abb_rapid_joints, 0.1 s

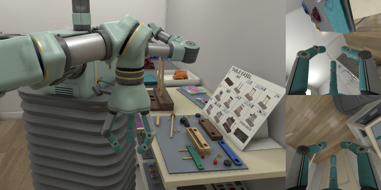R joints 126 75 -109 133 147 -118 52, 320 -347 278, 0 0 -100, 70 71 0, 42, tips 0 -29 147, 25 15 146, -25 15 146. L joints 83 21 76 132 -48 -64 -19, 37 693 349, -48 72 -50, 25 -43 -87, 47, tips 0 32 147, 27 -16 147, -28 -16 147. Torso joints 391. Base. Camera 478 -814 571, -25 91 -33, 96 27 2
T_ROB_R: MoveAbsJ [126.0,75.2,-108.8,132.9,147.2,-118.0,51.6], vmax, fine, tool0;
T_ROB_R: g_MoveTo 41.8;
T_ROB_R: Set_thumb [0.0,-28.8,146.7];
T_ROB_R: Set_index [24.9,14.6,146.3];
T_ROB_R: Set_middle [-25.0,14.7,146.4];
T_ROB_L: MoveAbsJ [83.1,21.0,75.7,131.7,-47.8,-63.8,-19.1], vmax, fine, tool0;
T_ROB_L: g_MoveTo 47.5;
T_ROB_L: Set_thumb [0.0,31.8,147.0];
T_ROB_L: Set_index [27.3,-16.0,147.0];
T_ROB_L: Set_middle [-27.5,-15.9,146.5];
Set_torso [391.5];
Set_base [0.0,0.0,0.0];

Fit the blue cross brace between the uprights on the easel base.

T_ROB_R: MoveAbsJ [126.2,75.2,-108.8,132.9,147.6,-118.2,51.7], vmax, fine, tool0;
T_ROB_R: g_MoveTo 41.3;
T_ROB_R: Set_thumb [0.0,-28.7,146.7];
T_ROB_R: Set_index [24.8,13.8,146.4];
T_ROB_R: Set_middle [-24.3,14.2,146.6];
T_ROB_L: MoveAbsJ [69.8,15.1,68.0,132.9,-54.1,-50.9,-13.5], vmax, fine, tool0;
T_ROB_L: g_MoveTo 47.9;
T_ROB_L: Set_thumb [0.0,31.9,147.0];
T_ROB_L: Set_index [27.6,-16.1,147.1];
T_ROB_L: Set_middle [-27.8,-16.0,146.6];
Set_torso [390.1];
Set_base [-0.1,0.1,0.0];
